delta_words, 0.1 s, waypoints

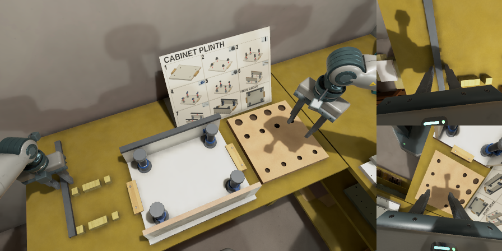R 359 637 402, 0 100 0, -63 0 78, 60. L -460 804 273, 0 100 0, 91 0 41, 36. Base. Camera 817, -1 84 54, 100 1 0

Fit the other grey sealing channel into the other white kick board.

R right 0 tipaway 0 L ccw 1 close 36 B500500500
